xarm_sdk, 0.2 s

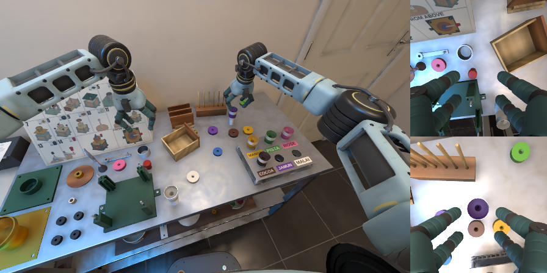R 662 -219 982, 24 1 -97, 2 -100 0, 44, tips 19 -30 131, 19 30 131, -19 30 131, -19 -30 131. L 533 146 1038, 0 0 -100, 0 -100 0, 48, tips 19 32 131, 19 -32 131, -19 -32 131, -19 32 131. Base. Head -8 50. Camera 132 -11 1422, 63 -9 -77, -14 -99 0
right.set_servo_cartesian([662.3, -219.1, 982.0, -179.8, -14.0, 1.2])
right.set_gripper_position(332)
right.move_thumb(19.0, -29.9, 131.3)
right.move_index(18.6, 29.9, 131.1)
right.move_middle(-18.6, 29.9, 131.2)
right.move_ring(-18.6, -29.7, 130.8)
left.set_servo_cartesian([532.6, 146.3, 1038.2, -180.0, -0.1, 0.0])
left.set_gripper_position(362)
left.move_thumb(18.6, 31.8, 131.2)
left.move_index(18.6, -32.0, 131.3)
left.move_middle(-18.6, -32.0, 131.3)
left.move_ring(-18.6, 32.0, 131.3)
base.move(0.0, 0.0, 0.0)
head.move(-8.0, 49.9)

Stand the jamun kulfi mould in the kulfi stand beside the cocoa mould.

right.set_servo_cartesian([679.1, -216.6, 968.9, -180.2, -15.0, 0.7])
right.set_gripper_position(334)
right.move_thumb(19.0, -29.4, 130.9)
right.move_index(18.6, 30.2, 130.9)
right.move_middle(-18.6, 30.2, 130.9)
right.move_ring(-18.6, -30.1, 130.8)
left.set_servo_cartesian([532.4, 146.6, 1038.2, -180.1, 0.0, 0.0])
left.set_gripper_position(366)
left.move_thumb(18.6, 31.6, 131.2)
left.move_index(18.6, -32.4, 131.4)
left.move_middle(-18.6, -32.4, 131.4)
left.move_ring(-18.6, 32.4, 131.3)
base.move(-0.2, -0.2, 0.0)
